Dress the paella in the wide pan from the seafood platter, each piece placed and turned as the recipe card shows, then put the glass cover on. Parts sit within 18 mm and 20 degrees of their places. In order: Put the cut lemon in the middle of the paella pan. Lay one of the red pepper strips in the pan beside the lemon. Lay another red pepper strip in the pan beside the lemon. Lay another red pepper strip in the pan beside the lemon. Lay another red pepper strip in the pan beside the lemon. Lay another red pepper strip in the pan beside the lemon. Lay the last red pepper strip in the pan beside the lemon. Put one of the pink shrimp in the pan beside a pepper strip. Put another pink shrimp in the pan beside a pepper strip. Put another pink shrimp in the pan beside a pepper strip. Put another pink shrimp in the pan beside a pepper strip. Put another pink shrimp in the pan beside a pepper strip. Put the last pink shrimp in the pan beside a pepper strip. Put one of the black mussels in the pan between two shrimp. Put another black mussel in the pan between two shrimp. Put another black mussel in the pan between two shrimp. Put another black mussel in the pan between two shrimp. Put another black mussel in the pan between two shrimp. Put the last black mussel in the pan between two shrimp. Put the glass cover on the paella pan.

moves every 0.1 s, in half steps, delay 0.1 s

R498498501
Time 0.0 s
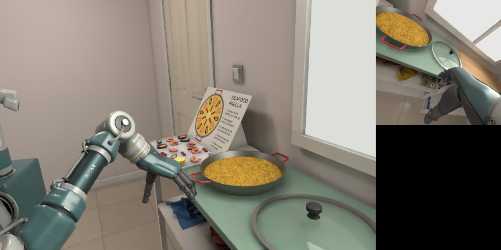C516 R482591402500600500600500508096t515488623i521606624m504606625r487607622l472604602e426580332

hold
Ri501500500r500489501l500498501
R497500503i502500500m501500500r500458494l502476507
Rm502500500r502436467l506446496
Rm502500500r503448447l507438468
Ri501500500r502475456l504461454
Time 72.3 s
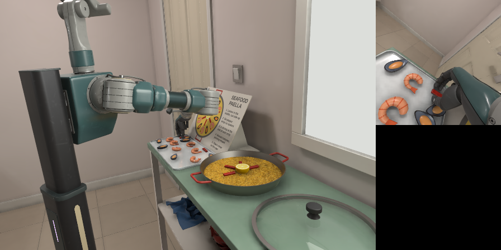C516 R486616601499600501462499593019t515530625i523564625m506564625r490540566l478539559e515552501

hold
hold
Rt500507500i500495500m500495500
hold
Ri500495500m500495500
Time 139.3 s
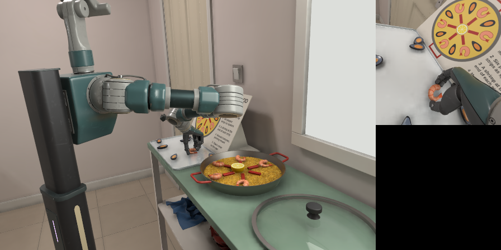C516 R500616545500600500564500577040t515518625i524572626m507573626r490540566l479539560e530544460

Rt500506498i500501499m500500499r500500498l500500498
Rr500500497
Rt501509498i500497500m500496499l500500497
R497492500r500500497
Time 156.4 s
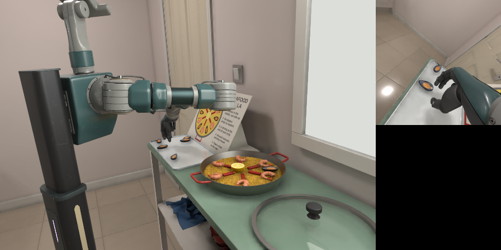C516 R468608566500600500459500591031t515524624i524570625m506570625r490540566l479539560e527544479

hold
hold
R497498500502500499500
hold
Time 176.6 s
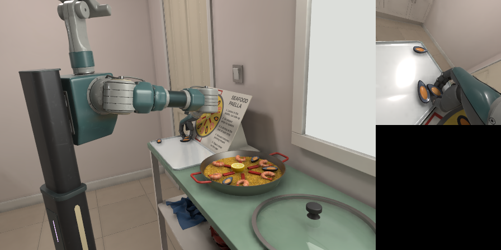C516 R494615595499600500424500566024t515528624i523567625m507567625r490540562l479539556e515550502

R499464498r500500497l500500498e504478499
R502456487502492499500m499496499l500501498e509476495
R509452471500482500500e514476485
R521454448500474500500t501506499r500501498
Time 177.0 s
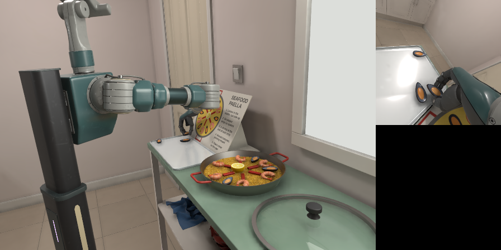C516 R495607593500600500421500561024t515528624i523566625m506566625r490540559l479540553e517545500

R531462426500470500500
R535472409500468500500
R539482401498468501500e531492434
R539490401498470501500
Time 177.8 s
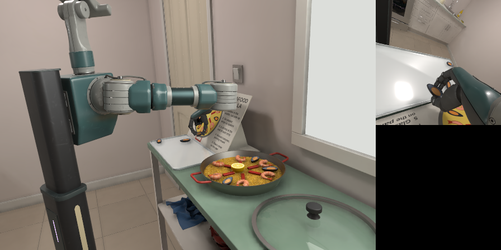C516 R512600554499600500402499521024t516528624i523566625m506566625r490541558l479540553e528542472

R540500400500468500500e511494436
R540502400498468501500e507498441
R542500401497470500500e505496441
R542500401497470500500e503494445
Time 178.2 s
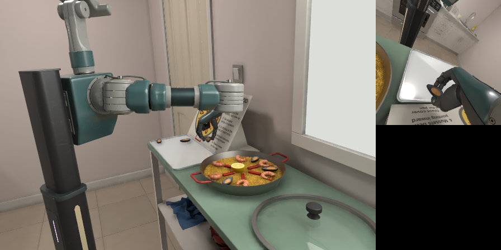C516 R521600533499600500400499499024t514528625i523566625m506566625r490542557l478541552e530541459

R540502400499470498500e502492443
R540504402500470500500
R539506404498470501500
R535510412497468500500
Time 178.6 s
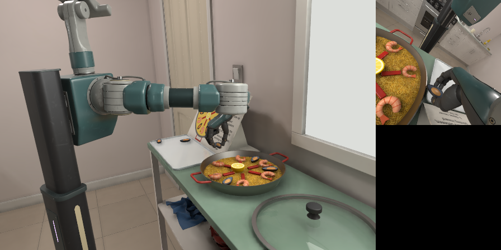C516 R530601512499600501403499477024t514528625i523566625m506566625r490542557l478541552e530539446

R528514426499468498500
R518512450499476498500
R507506478
hold
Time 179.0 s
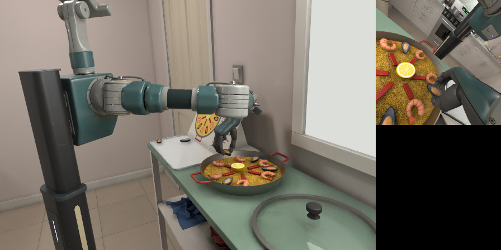C516 R535603501500600500408500461024t514528625i523566625m506566625r490542557l478541552e529540440

hold
hold
R498508501
R500520503
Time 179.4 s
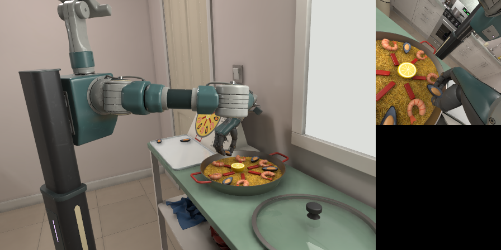C516 R535604501500600500408500461024t514528625i523566625m506566625r490542557l478541552e529540441

R500528503
R498530501500500500500
R497524500
R497516500
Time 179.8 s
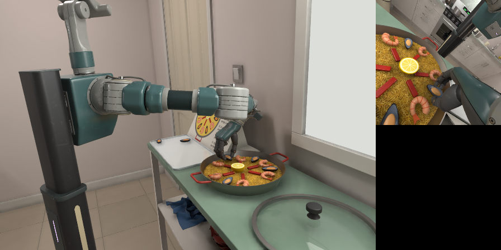C516 R535610501499600499408499461024t514528625i523566625m506566625r490542557l478541552e529542442

hold
hold
Rt500505499m500498500
R497498500t500502500i500499500m500499500
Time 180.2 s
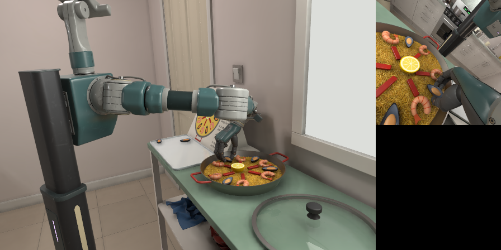C516 R535610501500600500408500461024t515528625i523566625m506567625r490542557l478541552e529542443

R497496500t500499500i500501500m500501500
R497492500t500498500i500501500
R497472500t500498500i500502500m500502500e500488497
R494456502t500498500i500503500m500503500e502480499
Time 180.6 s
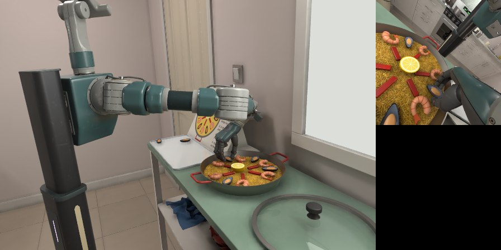C516 R535608501500600500408500461027t514526625i524567625m506568625r490542557l478541552e529541442

R479456521500502500500t500498500i500502500m500502500r500500501l500500501
R458468544500506500500r500499504
R443480565500508500500l501497503
R430486575500508500500l500499503
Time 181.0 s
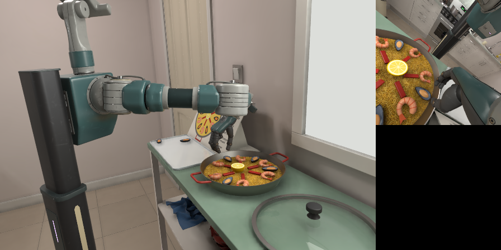C516 R528601510500600500407500464031t514524625i524569625m506570625r490541560l478541553e530540446

R426492582500508500500t501500500r501498504e504502563
R423494582500508500500l500500502
R426496582500508500500r500499503
R424498581501508502500r500500502l501500502
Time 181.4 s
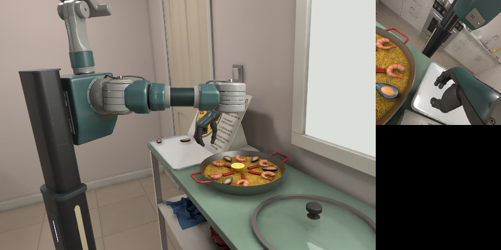C516 R511600530500600499404500471031t515524625i524569625m506570625r490539564l478539557e530541460

R426498582501510502500e492504573
R426498582500510500500r500501501l500500502
R426498582502508499500r500501501
R423500582503508500500
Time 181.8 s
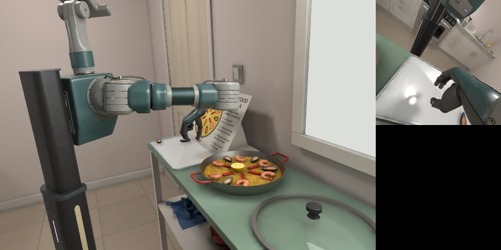C516 R497600545500600499403499476031t515524625i524569625m506570625r490540565l478540559e528542476

R426500582503508500500e474504577
R426500582500508500500l501500501
R426498582500508500500
R423500582502508499500
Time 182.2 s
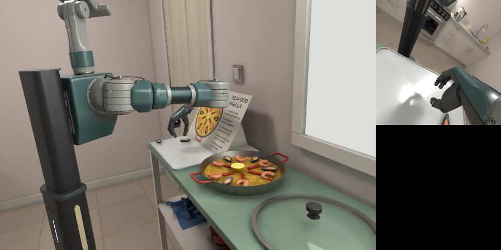C516 R482600563499600499402499482031t515524625i524569625m506570625r490540566l479540559e521544494

R424504581502508499500e451506579
R424508581503508500500e446506578
R429516580503508500500e440510575
R432524574502508499500e436514570
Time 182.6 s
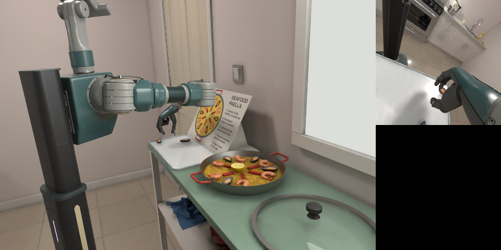C516 R466602581499600499401499488031t515524625i524569625m506570625r490540566l479540560e509545510

R446534560502508499500e443520554
R460538542502508499500e454522539
R480526520
R491510505
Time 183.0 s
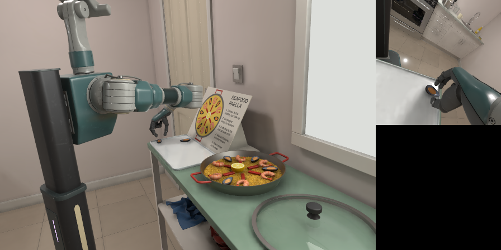C516 R458609591500600499400500493031t515524625i524569625m506570625r490540566l479540560e500549519

hold
hold
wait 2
R499500498
hold
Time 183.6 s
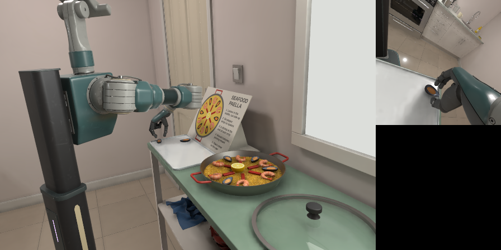C516 R458609591500600500400500493031t515524625i524569625m506570625r490540566l479540560e500549519

hold
R491510487500504500500t500498500i500502500m500502500
R485520476500508500500
R489528481
R493528492
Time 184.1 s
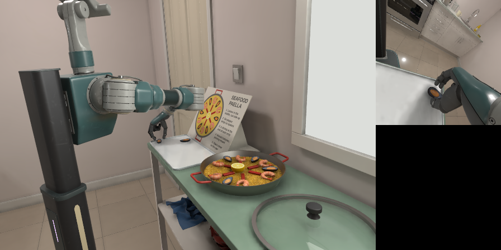C516 R456613588500600500400500496034t515522625i524571625m506572625r490540566l479540560e503551516

R497524500
R497518500
R497508500
hold
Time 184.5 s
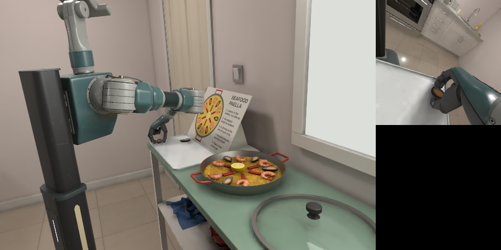C516 R456616588500600500400500496035t515522625i524571626m506572625r490540566l479540560e502553516

hold
Rt500504500i500497500m500497500
Rt500510500i500491500m500491500
Rt500503500i500499500m500499500
Rt500509498i500497499m500497499r500500498l500500499
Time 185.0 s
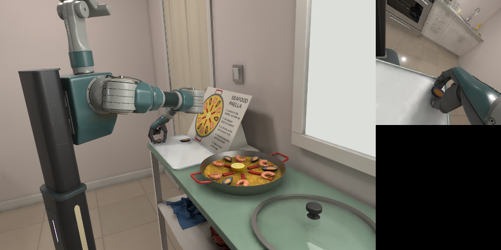C516 R456616588500600500400500496027t515524625i524566626m506567626r490540566l479540560e502553516

Rt501511498i500496499m500497499r500500497l500500497
Rm500495499
R496502498r500500497
R496494498i499498499r500500497l501500498
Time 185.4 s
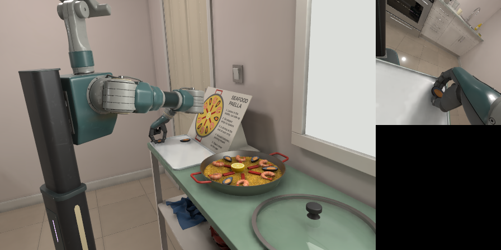C516 R456616588500600500400500496023t515528625i524565625m506566625r490540563l479540557e502553516

R496484498l501501498
R497470500i499497499r500500497l500501498e504482502
R500460497500502500500t500507498l500500498e510474497
R508454482500516500500e533474474
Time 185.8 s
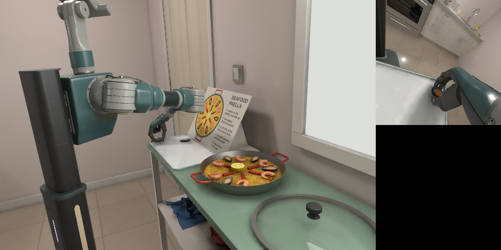C516 R456612588500600500400500496023t516528625i523565625m506566625r490540560l479541555e503550516

R518452463498530501500r499501498l500501498e555476448
R533458437498536501500e571474420
R542466420500536500500e576472401
R547478410500536500500e571474389
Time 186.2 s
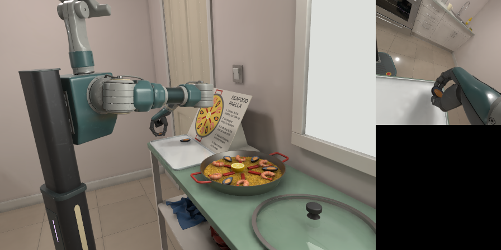C516 R462603578500600500401500517023t515528624i523565625m506566625r490541558l478541553e517543500

R548484409500538500500r500501499
R548492409498538501500
R548496409498536501500
R548500409500536500500
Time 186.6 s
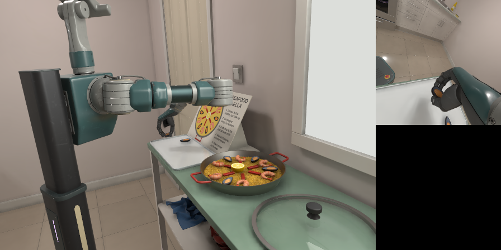C516 R472600559499600500410499544023t515528624i523565625m506566625r490542557l478541552e528540474

R548500409500536500500e517486375
R548500409497536500500e508480372
R548500409497536500500
R548500409500536500500
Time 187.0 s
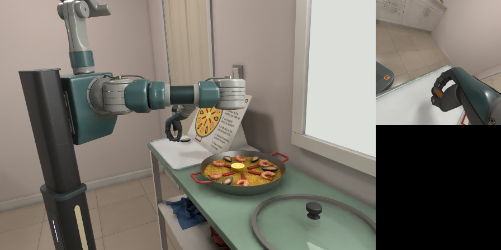C516 R483600539499600500425499566023t515528624i523565625m506566625r490542557l478541552e530537447

R548500406500538500500
R550500407499538498500
R548498409499536498500
R549498410497536500500
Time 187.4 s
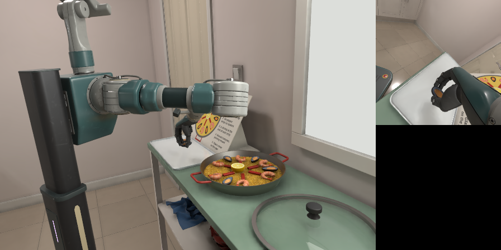C516 R494600519500600501446499584023t515528624i523565625m506566625r490542557l478541552e522536418

R548500409498536501500
R548502409500536500500
R548502409499536498500t499507498e418490402
R548504411499538498500e416494414
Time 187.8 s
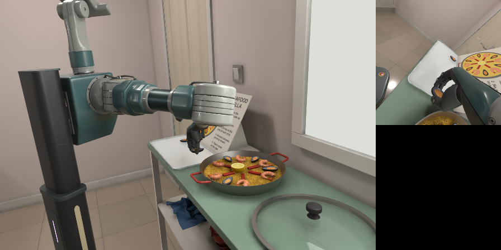C516 R505600499499600501471499596023t515528624i523565625m506566625r490542557l478541552e506533395

R546508416500536500500e416494427
R540512426500536500500e428490446
R530514443497534500500e444492459
R516510470497522500500e470496481
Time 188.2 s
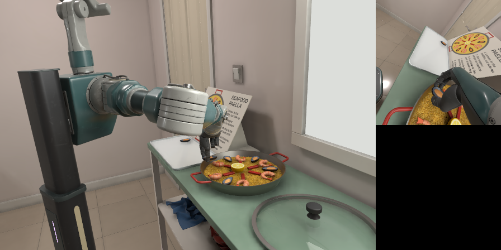C516 R514602482499600501497499600023t515528624i523565625m506566625r490542557l478541552e491531383

R506502492
hold
hold
hold
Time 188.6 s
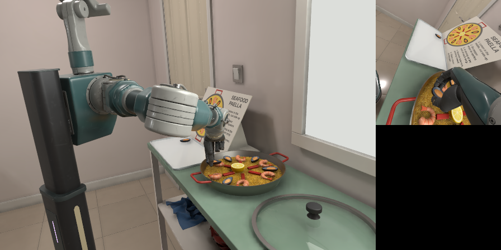C516 R516603479499600500504500600023t515528624i523565625m506566625r490542557l478541552e490531382

hold
R497500503
R498500504
hold
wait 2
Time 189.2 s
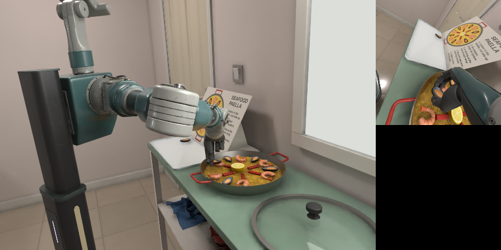C516 R516603480499600500504500600023t515528624i523565625m506566625r490542557l478541552e490531383

R496510501
R496522498
R497528500
R498530501
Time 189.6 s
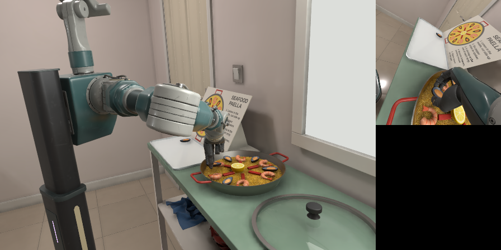C516 R516607479499600500504500600023t515528624i523565625m506566625r490542557l478541552e491531383

R498524501
R498516501
R496508501
hold
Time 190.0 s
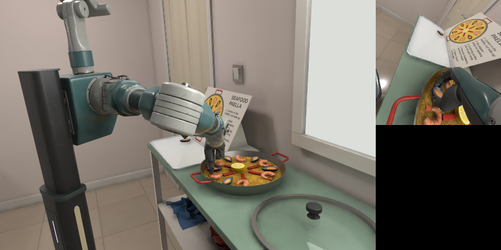C516 R516611479499600500503500600023t514528624i523565625m506566625r490542557l478541552e493531384

hold
hold
R498500501t501504499i500499500m500498499
R498498501t500499500i500499500m500499500
R498496501i500501500m500501500
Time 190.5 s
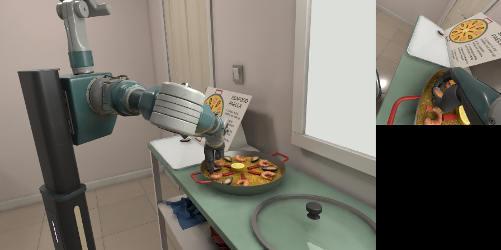C516 R516611479499600500503500600024t514527624i524565625m506567625r490542557l478541552e493531384

R498492501t500498500i500502500m500502500
R497474503t500498500i500503500m500503500
R495456507
R491456529500498500500i500502500r500500502l500499502
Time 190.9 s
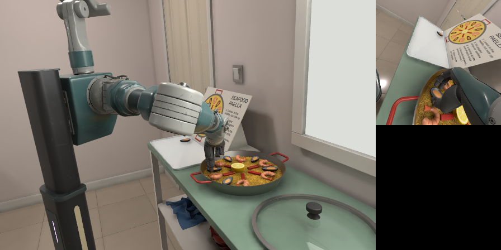C516 R516606480500600500504500600029t514525624i524568625m506570625r490542557l478541552e491530383

R486468557500496500500r500500504l500498503
R484480585500494500500t501499500i500501500r500499503l500499502
R479488602500494500500r500497504l501498503
R476494610500494500500r500498504l501498503
